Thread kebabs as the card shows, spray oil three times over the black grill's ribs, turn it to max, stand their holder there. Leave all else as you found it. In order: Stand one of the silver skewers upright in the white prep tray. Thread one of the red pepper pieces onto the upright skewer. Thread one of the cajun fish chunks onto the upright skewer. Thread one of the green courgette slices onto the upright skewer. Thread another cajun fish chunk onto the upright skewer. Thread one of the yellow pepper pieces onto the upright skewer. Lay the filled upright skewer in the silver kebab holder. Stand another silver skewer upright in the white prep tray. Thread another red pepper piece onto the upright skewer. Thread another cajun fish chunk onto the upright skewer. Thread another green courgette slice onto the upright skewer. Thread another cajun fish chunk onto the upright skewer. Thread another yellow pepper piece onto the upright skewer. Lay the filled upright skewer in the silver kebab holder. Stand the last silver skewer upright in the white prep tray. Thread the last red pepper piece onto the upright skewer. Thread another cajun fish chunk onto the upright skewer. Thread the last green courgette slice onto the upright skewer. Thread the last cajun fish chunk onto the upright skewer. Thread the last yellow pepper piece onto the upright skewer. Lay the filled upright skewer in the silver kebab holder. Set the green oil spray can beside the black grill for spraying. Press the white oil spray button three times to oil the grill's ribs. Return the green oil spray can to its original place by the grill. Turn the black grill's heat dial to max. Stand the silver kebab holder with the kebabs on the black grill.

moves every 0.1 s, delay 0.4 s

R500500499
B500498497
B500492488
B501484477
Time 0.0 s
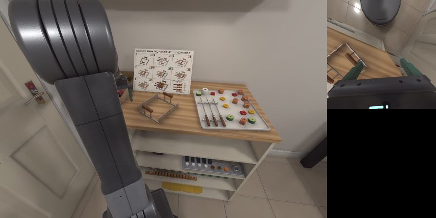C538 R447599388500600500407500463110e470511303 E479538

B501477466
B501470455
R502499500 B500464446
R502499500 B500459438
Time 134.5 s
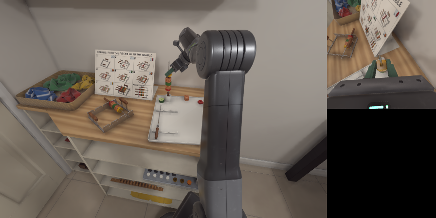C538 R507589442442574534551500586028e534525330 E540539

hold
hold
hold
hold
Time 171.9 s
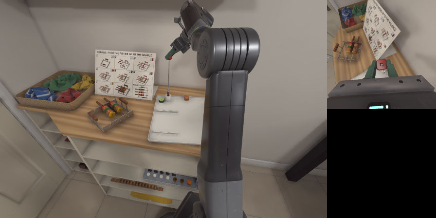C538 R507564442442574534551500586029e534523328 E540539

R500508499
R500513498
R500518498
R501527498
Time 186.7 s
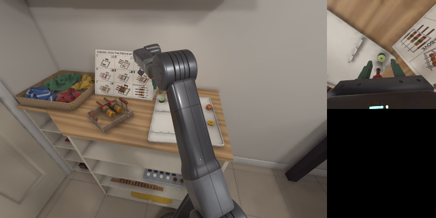C538 R494614436508599506440500580053e509539343 E540539

hold
hold
hold
hold
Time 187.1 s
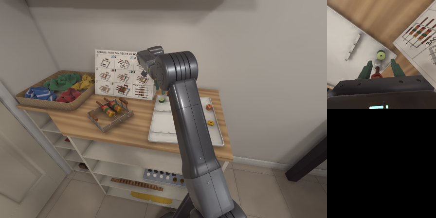C538 R497616438508599507440500580053e510540344 E540539

hold
hold
hold
hold
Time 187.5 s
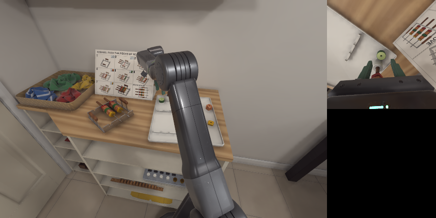C538 R497616437508599507440500580053e510540344 E540539

hold
hold
hold
R501502500503500496500
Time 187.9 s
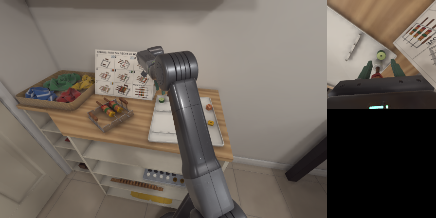C538 R496616437508599507440500580053e510540344 E540539

R503505500506500491500
R503508500510500485500
R505511501514501481500
R504512501516500479500
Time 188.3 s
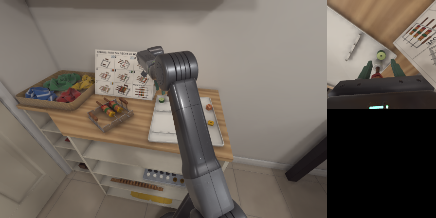C538 R496616437508599507440500580053e510540344 E540539

R504512501515500480500
R503515501512500484500
R502519501509500488500
R501517500506499493500
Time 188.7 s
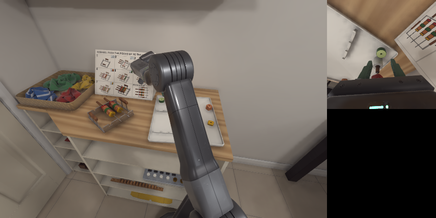C538 R498620438529594521441500581053e505539341 E540539

R501513499502499498477
R501507499500500500500
R501502499
hold
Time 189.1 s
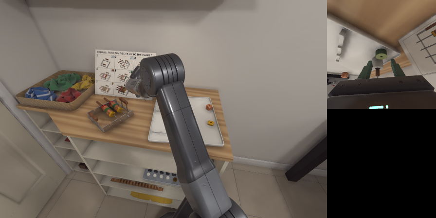C538 R499627439550578536441500581053e500541341 E540539

hold
hold
hold
hold
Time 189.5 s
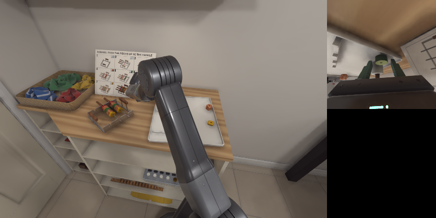C538 R499631439552577538441500580053e499543342 E540539

R500499499500500500490
R500498499
R501490499
R501479499
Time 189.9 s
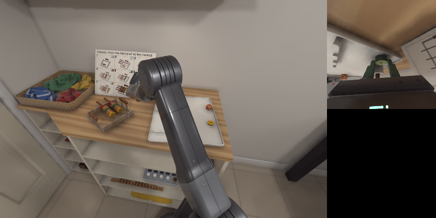C538 R499631439552577538441500580036e499543342 E540539

R500466499
R500456499
R500451499500501500500
R499450499500502500500
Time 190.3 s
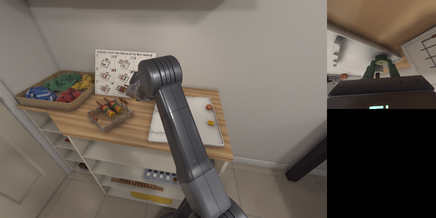C538 R499629439552577538441500580035e499542341 E540539

R498449499500502499500
R498450498500502499500
R498450498501503500500
R498450499
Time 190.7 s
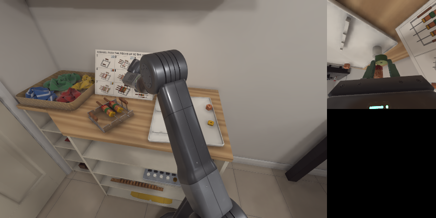C538 R499611439552577538441500581035e501537337 E540539

R498450499500502500500
R498450498500503500500
R502452499500503499500
R508455501500502499500
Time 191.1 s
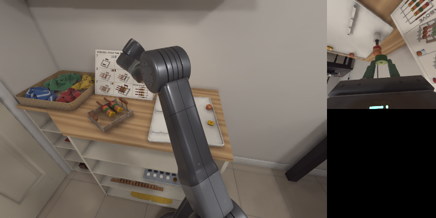C538 R498589439553577536444500583035e502534334 E540539

R519472503
R529493505500501500500
R529503505
R520504504
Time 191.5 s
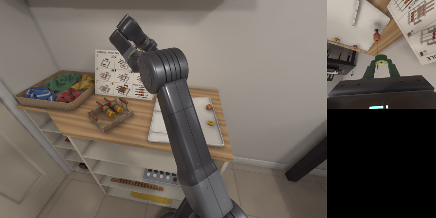C538 R497567439554577534447500585035e501536335 E540539

R510501501
R503500500
hold
hold
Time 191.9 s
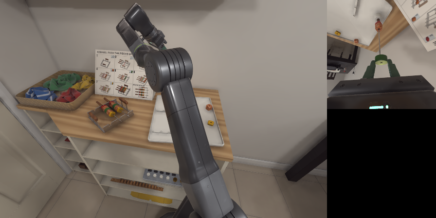C538 R507561441555577533448500585035e505536337 E540539

hold
hold
hold
R501499498
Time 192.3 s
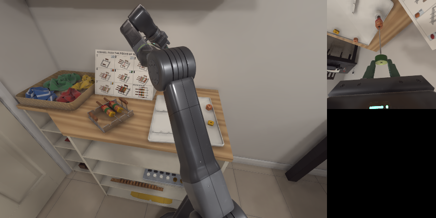C538 R510562442555577533448500585035e506535337 E540539

hold
hold
hold
hold
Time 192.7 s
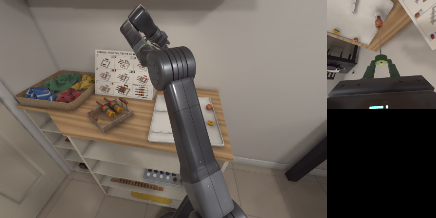C538 R510562442555577533448500585035e506535337 E540539

R501501499
R501504499
R500506499
R500508499
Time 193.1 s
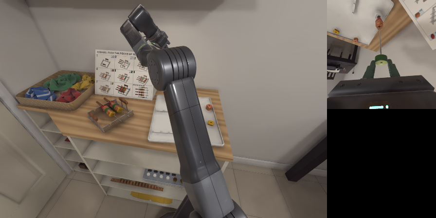C538 R510562442555577533448500585035e506535337 E540539

R500512499
R501519498
R501528498
R500536499
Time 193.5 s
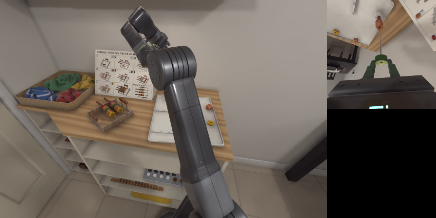C538 R510564442555577533448500585035e506535337 E540539

R500542499
R500545499
R501541499
R501535498
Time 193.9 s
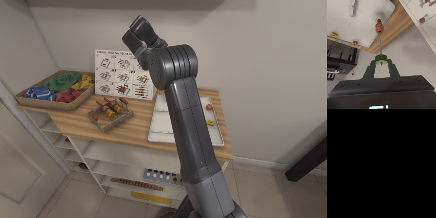C538 R510573442555576533448500585035e507534336 E540539

R501525498
R500516499500500500518
R500507499
hold
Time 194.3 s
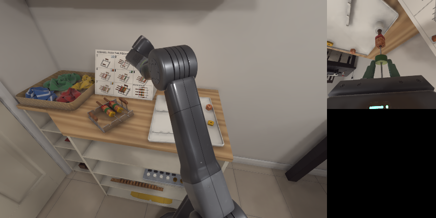C538 R510592442555576533448500586035e507534336 E540539

hold
hold
hold
hold
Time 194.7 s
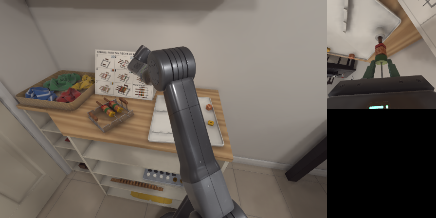C538 R510600442555576533448500586035e506536337 E540539

hold
hold
R493497494500500500491
R484494489
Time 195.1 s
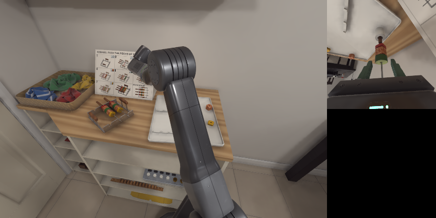C538 R510600442555576533448500586053e506535337 E540539

R473490482
R469489477501501502500
R481494474503508509500
R501500475505514516500
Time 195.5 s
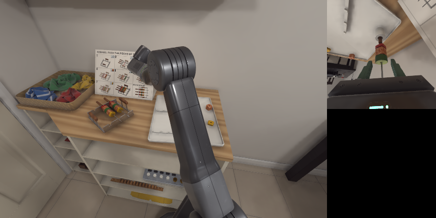C538 R509600441555577533448500586053e506535337 E540539

R523507482506518520500
R536511488506520523500
R541514491506520524500
R542513492507520523500
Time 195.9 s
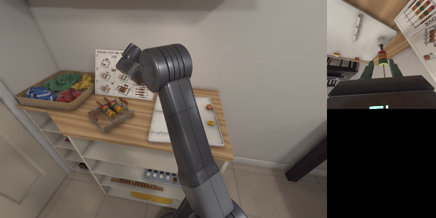C538 R498596432552579532453495588044e503532330 E540539

R541512492507520523500
R541512492507520523500
R541512492506520523500
R541512493506520523500
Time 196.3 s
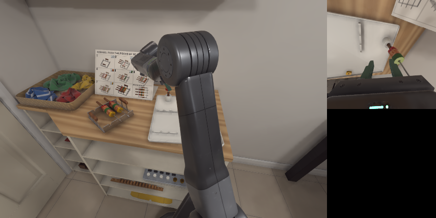C538 R511601426533590528485476596044e515524324 E540539

R542511493507520522500
R542510493507520522500
R542510493507520523500
R542510494507520523500
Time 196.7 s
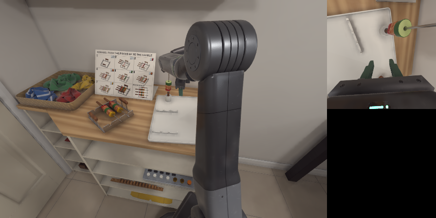C538 R529607423508595531525468591044e528519318 E540539

R541509494506520521500
R538509494506518520500
R532507495506515517500
R527505496504513514500
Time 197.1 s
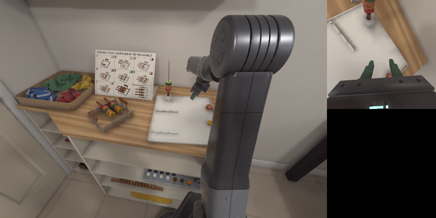C538 R548612420487590542562475574044e539517315 E540539

R519503497503509510500
R512502498502505506500
R505501498501503503500
hold
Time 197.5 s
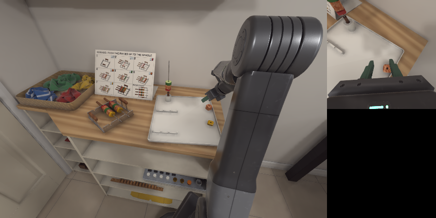C538 R564616419474579556585491552044e548517315 E540539

hold
hold
hold
hold
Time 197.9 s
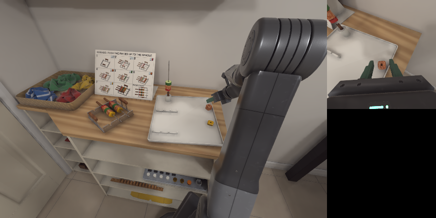C538 R570618418471574561590500543044e552518316 E540539

hold
hold
R499500499
hold
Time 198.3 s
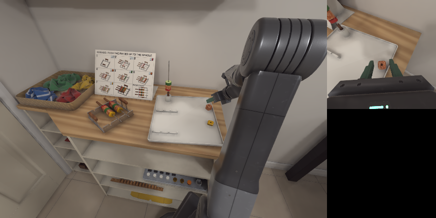C538 R570618418472574561590500543044e552518316 E540539

hold
hold
R498506501
R497514504500501500500
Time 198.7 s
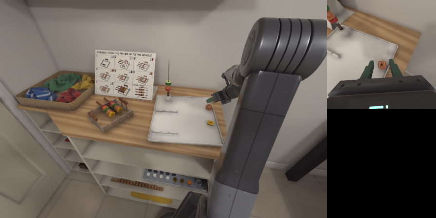C538 R570618418472574561590500543044e552518316 E540539

R497520504
R498521501500501500500
R500517500
R500510499
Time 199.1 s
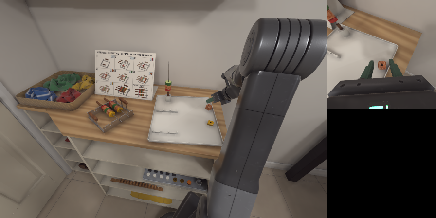C538 R570619418472574561590500543044e552518317 E540539

R500504498
hold
R500499499
R500499499500500500477
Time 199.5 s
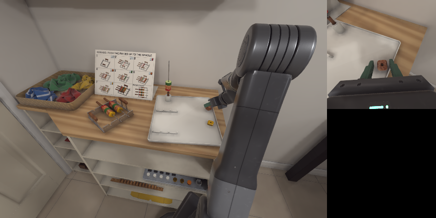C538 R569628420472574561591500541044e554521322 E540539

hold
hold
hold
hold
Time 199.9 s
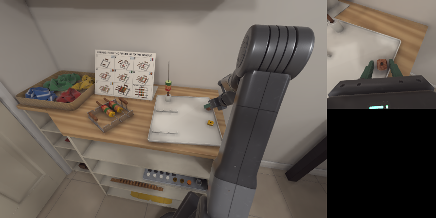C538 R569629420472574561591500541044e554521322 E540539

hold
hold
R500499499500500500490
hold
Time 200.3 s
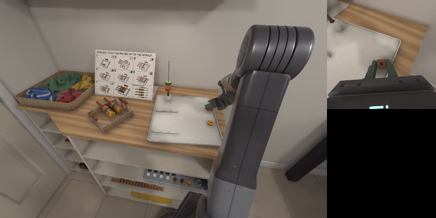C538 R569629420472574561591500541028e554521322 E540539

hold
R499488499
R499476499
R498464499501499500500
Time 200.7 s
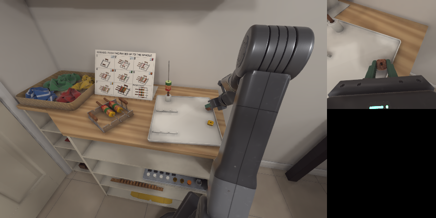C538 R569629420472575561591500541027e554521323 E540539

R494456501501498500500
R485454504500495500500
R477457508500492500500
R471461510500490500500
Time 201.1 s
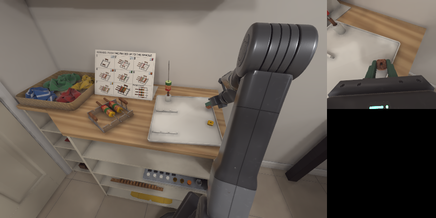C538 R569624420473575561591500541027e553520320 E540539

R468462510500489501500
R467463510500488501500
R467463511500488500500
R467463511500488500500
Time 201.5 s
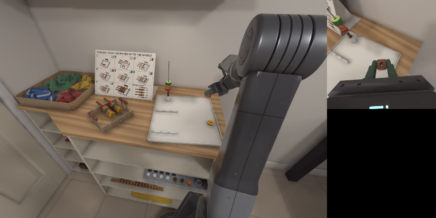C538 R563605422468574559588500548027e548516312 E540539

R467463510501488500500
R468463510501488501500
R468463510500488501500
R468463510500488500500
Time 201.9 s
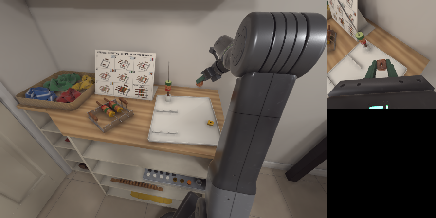C538 R548589427458575552578500563027e545515312 E540539

R467464510500489500500
R465468510500490501500
R463475512501491501500
R465488512501494501500
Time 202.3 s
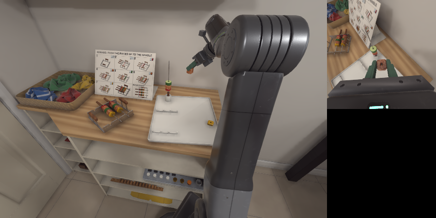C538 R534573432449575544565500576027e542517316 E540539

R468500510
R476504507
R485502504
R493501501
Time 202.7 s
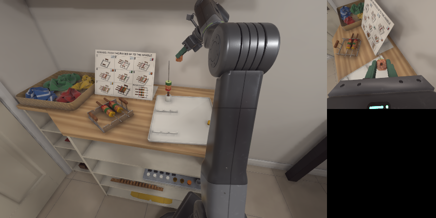C538 R518559437443575535553500585027e538521324 E540539

hold
hold
hold
hold
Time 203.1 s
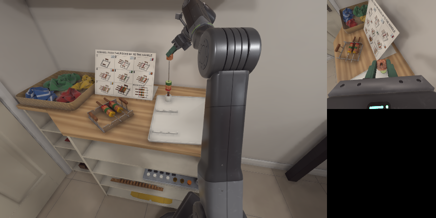C538 R508560441442574534551500586027e534523328 E540539

hold
R501498498
hold
hold
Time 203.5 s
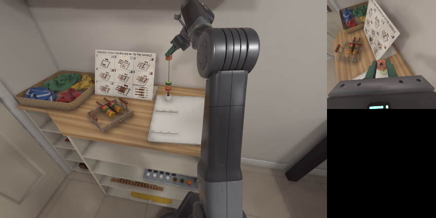C538 R507560442442574534551500586027e534523328 E540539

hold
R500501499
R500504499
R500506498
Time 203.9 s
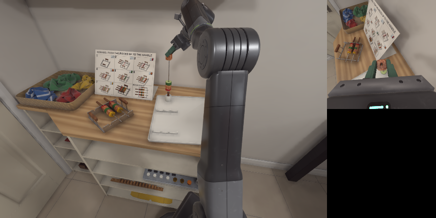C538 R507560441442574534551500586027e534523328 E540539

R500507498
R500511498
R500516499
R501524499
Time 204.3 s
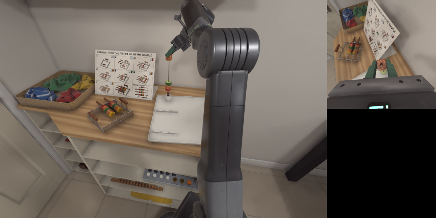C538 R507561442442574534551500586027e534523328 E540539

R501532498
R500537498
R500539498
R500536498
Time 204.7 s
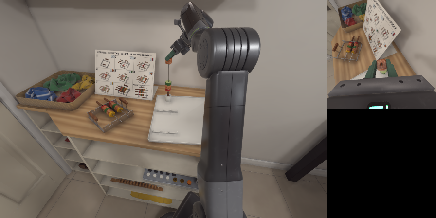C538 R507567442442574534551500586027e534523328 E540539

R501529499
R501521499
R500514498500500499516
R500506498
